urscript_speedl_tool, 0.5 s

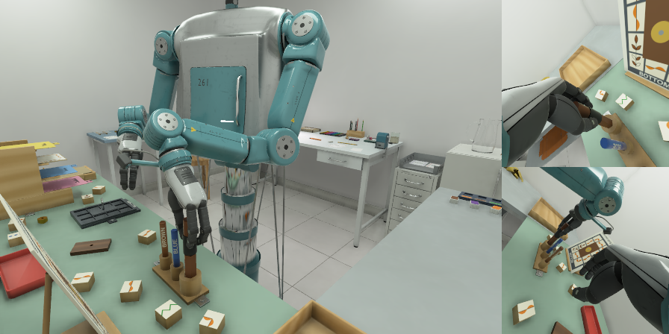R -298 245 665, 0 93 -36, 27 -34 -90, 28, tips 15 25 125, 21 68 125, 4 69 125. L -118 288 488, 0 100 0, -69 0 72, 19, tips 16 -30 124, 24 -63 125, 6 -63 125. Base. Camera 417, 0 28 96, 100 -1 0

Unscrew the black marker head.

speedl(in_tool([0.000, 0.000, 0.000, 0.00, 0.00, 0.00]), a=5) # right
rq_move(180) # right
set_thumb([0.000, 0.000, 0.000]) # right
set_index([0.000, 0.000, 0.000]) # right
set_middle([0.000, 0.000, 0.000]) # right
speedl(in_tool([-0.001, -0.001, -0.001, 0.00, 0.00, 0.30]), a=5) # left
rq_move(194) # left
set_thumb([-0.002, 0.042, 0.013]) # left
set_index([0.003, -0.020, 0.004]) # left
set_middle([0.000, -0.024, 0.008]) # left
set_base([0.000, 0.000, 0.000])
